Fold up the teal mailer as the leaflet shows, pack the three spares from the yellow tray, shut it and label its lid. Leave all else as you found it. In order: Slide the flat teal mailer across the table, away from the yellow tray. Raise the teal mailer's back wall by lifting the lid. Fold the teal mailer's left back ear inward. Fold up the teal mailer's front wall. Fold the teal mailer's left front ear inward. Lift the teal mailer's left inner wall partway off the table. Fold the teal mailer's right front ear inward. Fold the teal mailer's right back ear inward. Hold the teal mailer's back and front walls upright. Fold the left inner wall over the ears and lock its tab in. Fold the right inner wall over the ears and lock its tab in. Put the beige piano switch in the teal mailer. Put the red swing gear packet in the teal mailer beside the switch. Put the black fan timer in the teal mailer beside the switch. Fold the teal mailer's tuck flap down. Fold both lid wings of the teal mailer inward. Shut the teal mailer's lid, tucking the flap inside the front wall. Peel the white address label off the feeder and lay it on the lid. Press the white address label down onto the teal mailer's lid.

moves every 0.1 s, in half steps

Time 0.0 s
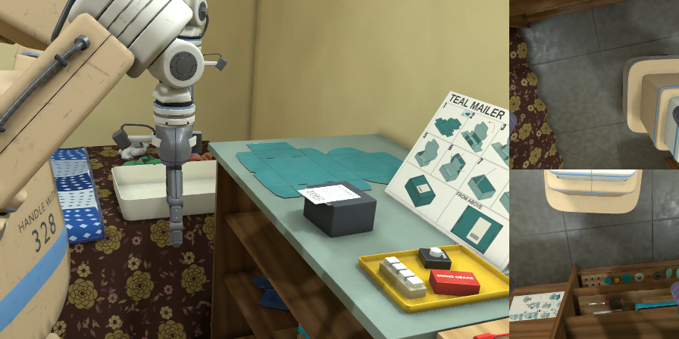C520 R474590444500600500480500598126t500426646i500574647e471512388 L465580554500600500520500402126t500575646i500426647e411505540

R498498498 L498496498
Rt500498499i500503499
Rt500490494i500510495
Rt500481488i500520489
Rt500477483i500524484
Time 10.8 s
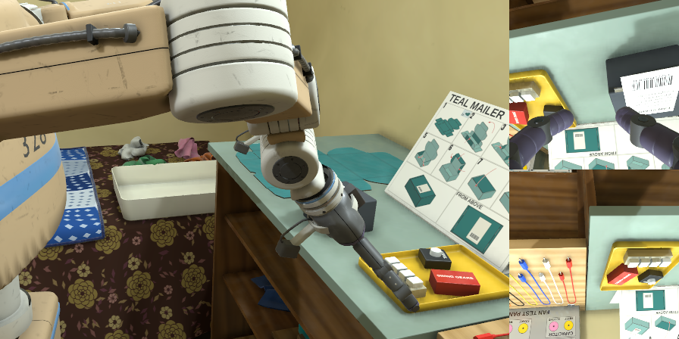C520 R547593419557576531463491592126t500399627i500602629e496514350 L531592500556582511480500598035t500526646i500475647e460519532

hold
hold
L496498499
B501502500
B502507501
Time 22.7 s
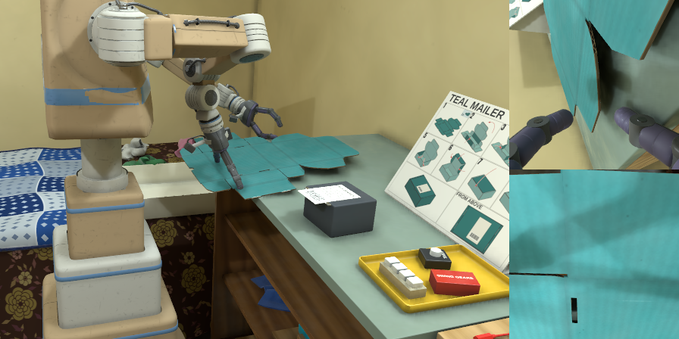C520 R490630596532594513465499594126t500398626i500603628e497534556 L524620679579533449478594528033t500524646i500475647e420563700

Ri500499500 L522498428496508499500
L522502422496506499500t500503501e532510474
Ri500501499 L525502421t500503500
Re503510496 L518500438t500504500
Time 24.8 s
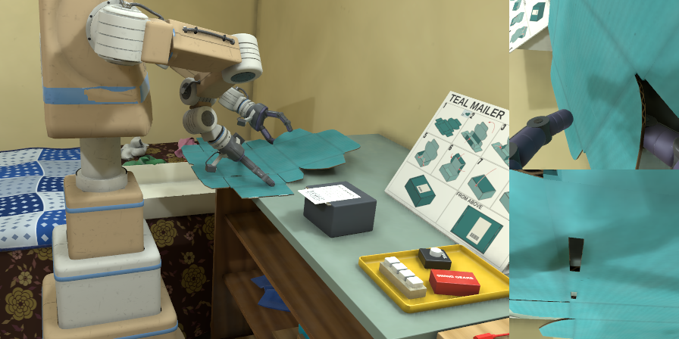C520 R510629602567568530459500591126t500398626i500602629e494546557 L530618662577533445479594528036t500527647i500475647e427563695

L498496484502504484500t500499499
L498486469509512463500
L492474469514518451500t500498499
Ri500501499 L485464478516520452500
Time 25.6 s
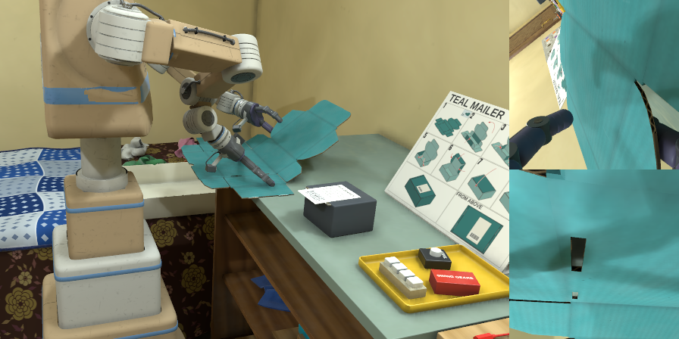C520 R510629602567568530459500591126t500399626i500603628e494546558 L524608655570510430536580548037t500528646i500475647e426566694

R496514497t500501500 L467468492531530464500
L463470489533532462500
L461476489533534462500t500495500
L459478487531534462500
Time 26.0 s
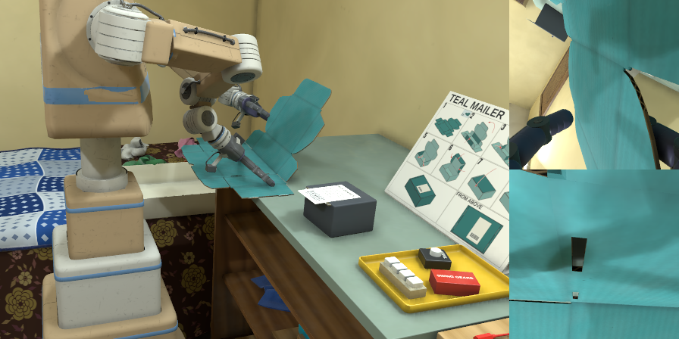C520 R510629602567568530459501591126t500399626i500603628e494546558 L516603653556511418567553552035t500526646i500475647e427561697

Ri500499501 L457482486531532460500
L454484484533530460500t500496499
Rt500500501 L452488482535526460500
Rt500499500 L452492482537520463500
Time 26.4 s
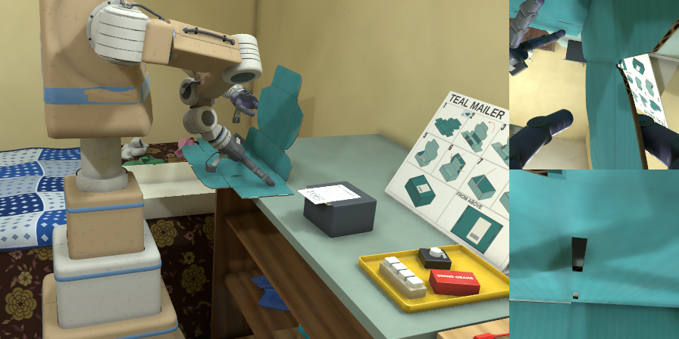C520 R510629602567568529459501591126t500399626i500604627e494546558 L507600651541518411588517544033t500525646i500475647e427552700

Ri500498502 L450498483535516460500
L448504483532514456500t500498499
Ri500497502 L446512483528514453500e469478520
L446518485526516453500e461496519
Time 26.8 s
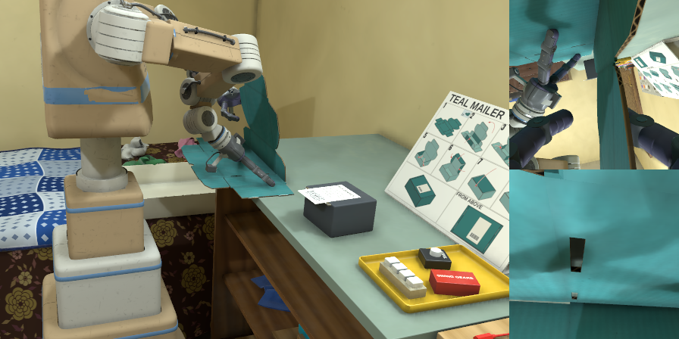C520 R510629602567568530459500591126t500398626i500604627e494546558 L496602647540526412591477534034t500525646i500475647e423542705

Rt500501501 L449524485526516453500t500498499e464504515
Ri500497502 L453528486528514453500e468506512
Rt500502501 L465520489521510466500t500499499e475506509
Ri500497502
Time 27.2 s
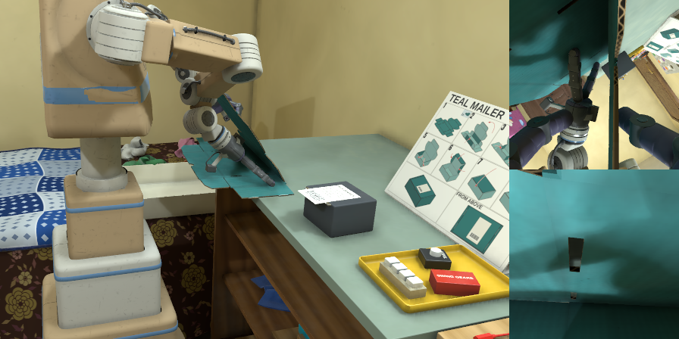C520 R510629602567568530459500591126t500397626i500603628e494546557 L486607645540529413581445519034t500525646i500475647e415543708

L514488502492498513500
Rt500502501 L537472509479490538500
L547468522471486553500
Rt500502501 L550470537470484557500t500499500
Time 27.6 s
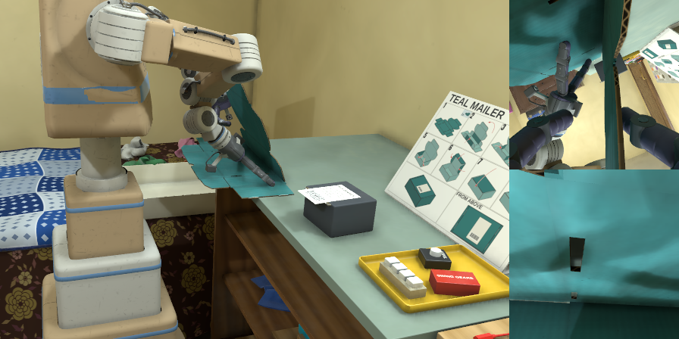C520 R510629602567568530459500591126t500398626i500603628e494546557 L492603648539527412590468529034t500525645i500475647e418545707

L543478558469484552500
Rt500502501i500496503 L532486577467484548500
L513492586475484537500t500499501
L496496588485482524500
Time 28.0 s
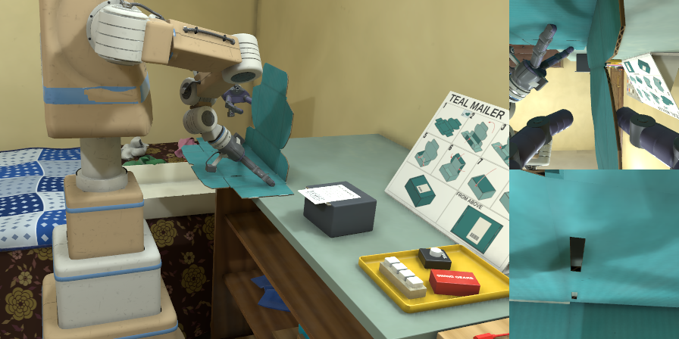C520 R510629602567568530459500591126t500398626i500603628e494546557 L499600663540522411590508542034t500525646i500475647e420550705

R497514496491500505500t500502501 L489516571506486513500
R495514493486502514500 L490540545528494506500t500501500
R495514491483502520500 L497554522544506506500
R495514489483502522500 L501556508552516507500
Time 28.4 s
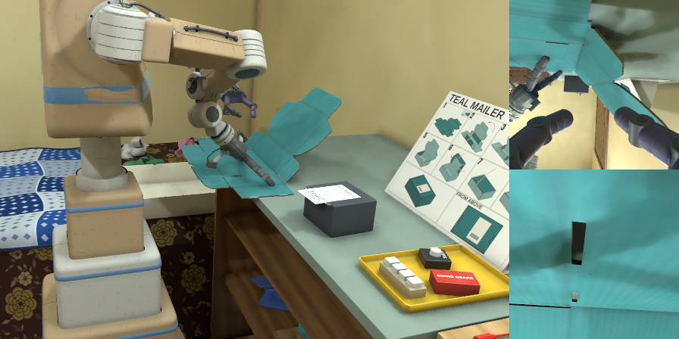C520 R510629602560575526459501591126t500399626i500603628e497543555 L498608675542538417588507548034t500525646i500475647e420547706

R494514487483504524500i500495504 L503556504555522509500
R494514487483504524500 L503556504555522511500
R493514489488502517500 L502538502539516507500
R493514489491502507500i500493505 L498514500520508503500
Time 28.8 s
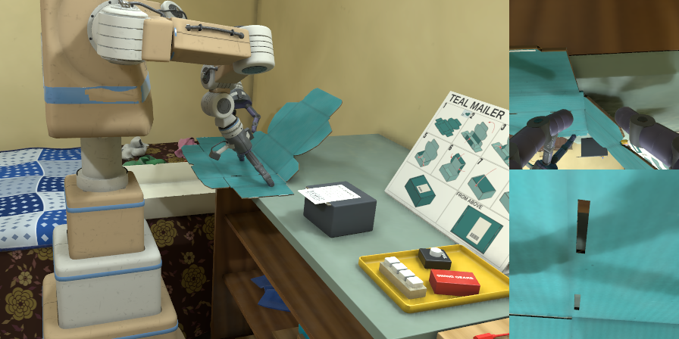C520 R509630601548586520461501592126t500399626i500604627e500540551 L499620677528567431593498535034t500526646i500475647e431538701

Rt500500501 L496500497
Ri500492506
Ri500492506
Rt500501501i500492506
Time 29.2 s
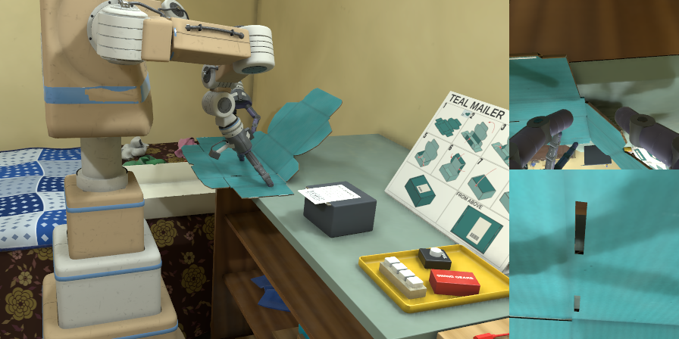C520 R509630601547586519462500592126t500398626i500604627e500540551 L498621677527569433594497534034t500526646i500475647e432537701

R495514489494498501500 L501498490
R495514489491498505500i500491506 L506506472498502502500
R495514489489500511500 L510512457496504503500e516530484
R495514489488500513500 L510510453496504501500
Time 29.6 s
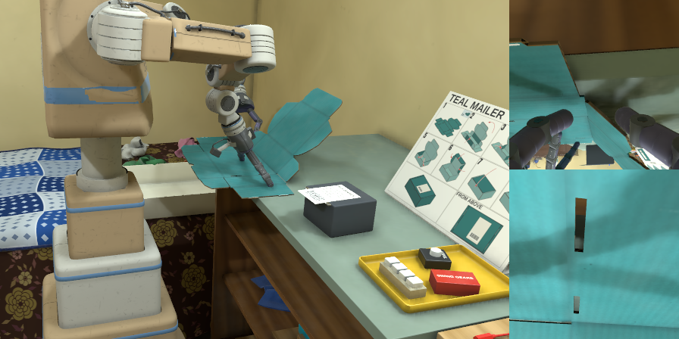C520 R509630601542589517462500592126t500398626i500603628e501539550 L500623671525568431594499533034t500526646i500475647e433540699

R495514489489498511500i500491506 L501500460498502502500
R495512489489498511500 L486480470
R495512489486500512500i500491506 L473464478
R493514489486500512500 L469460474
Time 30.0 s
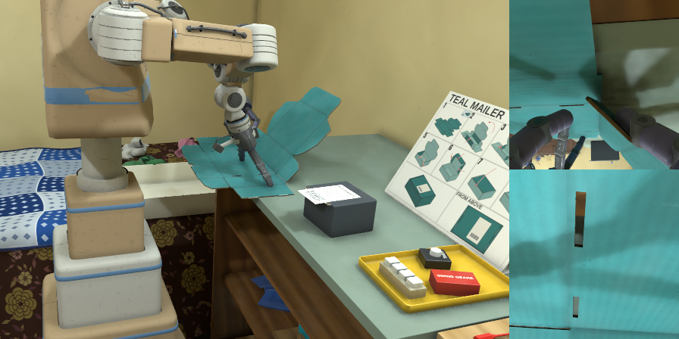C520 R508630601533593514462500593126t500398626i500603628e502538548 L497619665524567430595500532035t500526646i500475647e431537701

R495514489488498513500t500502501 L472462466e471478518
R495512489487498510500i500491506 L481466459
R495512489487498510500 L488472454
R495514489488498513500i500490506 L499478449
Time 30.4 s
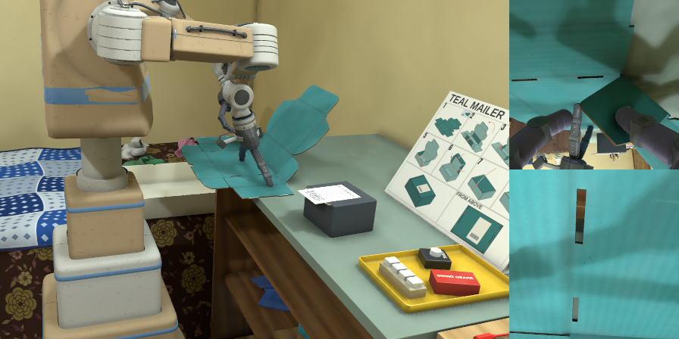C520 R508630601524597510462500593126t500399626i500603628e503538548 L493613657524567430595500533035t500526646i500475647e426532705

R495514491486498512500 L511486447
R495514491487498510500 L521494448t500499499
R495514489489498511500i500491506 L528502453
R493514489487498510500 L531510460
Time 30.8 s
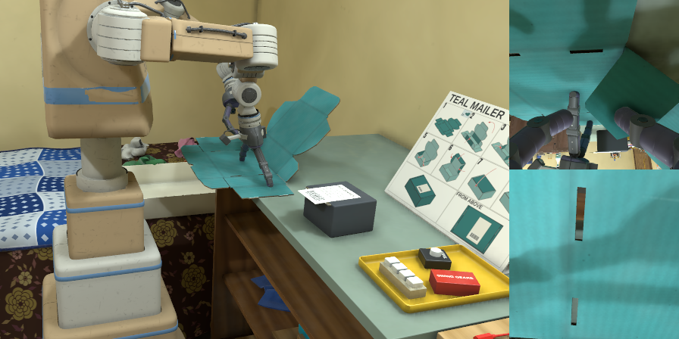C520 R508630601515599507462499593126t500399626i500602629e502538548 L498613647524567430595500532034t500525645i500475647e430533702

R493514489486498512500 L535518466
R493514489486498512500 L536526470t500501501
R493514489487498510500t500501501 L531526480
L516516488t500502501
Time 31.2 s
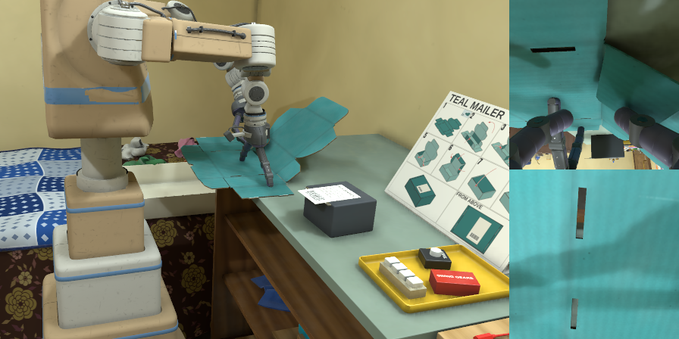C520 R507630601506600503462500593126t500399626i500602629e501538550 L505618642524567430595500532034t500525646i500475647e438538696

L496498499
Rt500501501 L472476514
Ri500492506 L456464529
L450466544
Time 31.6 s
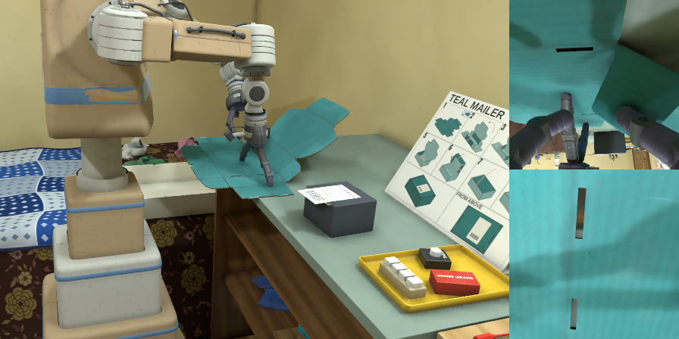C520 R507630601506600503462500593126t500398626i500602628e501538550 L499614647524567430595499532035t500526646i500475647e433535700

L455480555
L468496562
L478506558t500499500
L490506533
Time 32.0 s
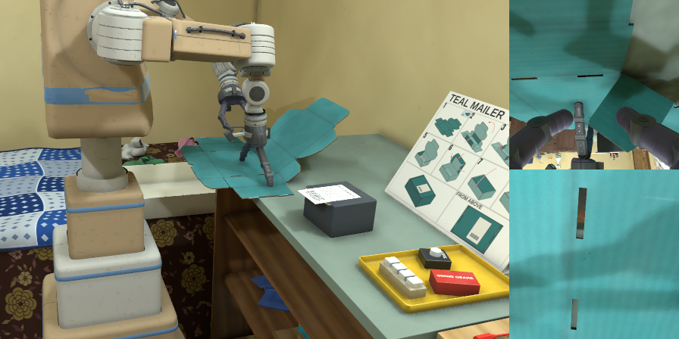C520 R507630600506600502462500593126t500399626i500603628e501538550 L493613659524567430595500532035t500526646i500475647e425533705

hold
Ri500491507
hold
Ri500490507 L498496498
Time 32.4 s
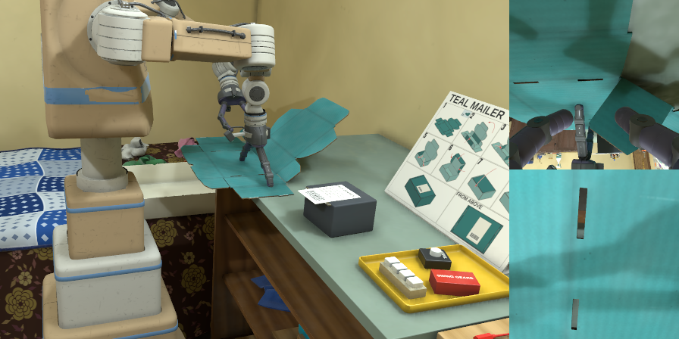C520 R508630600506600502462500593126t500399626i500603628e501538550 L493614660524567430595500532034t500526646i500475647e425533705

L490490503t500508500i500492500
L467470518501496496500t500520500i500480500
L440454526503490490500t500519500
Ri500490507 L416458507507478481500
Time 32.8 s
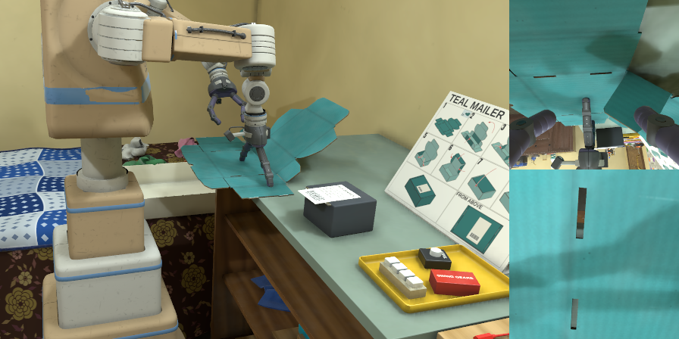C520 R507630601506600503462500593126t500398626i500603628e501538550 L484607664532567433592494538069t500544646i500458647e415530710

L408472478509470475500e343518532
L417494453509472475500
L432516435507478479500
Ri500490507 L446530422502484482500
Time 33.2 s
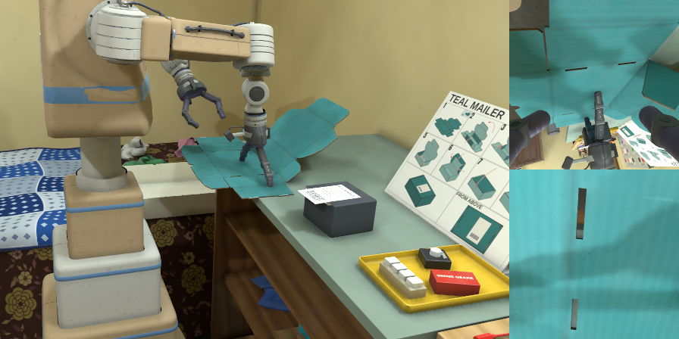C520 R507630600506600503462500593126t500398626i500602628e501538550 L469608654555563445581476554074t500546646i500455647e387534714

L446536418496488481500
L446540418489492476500e485558492
L456544424489492476500e504576486
L480558425502488486500e535592482
